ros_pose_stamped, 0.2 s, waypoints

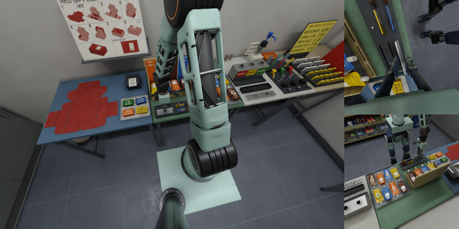R 420 84 88, -1 0 -100, -100 0 1, 19. Base. Camera -15 122 757, 49 -10 -87, -20 -98 0
pose: {position: {x: 0.4198, y: 0.0837, z: 0.0877}, orientation: {x: 0.708, y: -0.706, z: -0.004, w: 0.001}}
gripper: {position: 0.0190}
base: {forward: 0.0000, left: 0.0000, turn_left: 0.000}

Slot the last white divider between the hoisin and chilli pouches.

pose: {position: {x: 0.4201, y: 0.0837, z: 0.0847}, orientation: {x: 0.708, y: -0.706, z: 0.000, w: -0.002}}
gripper: {position: 0.0000}
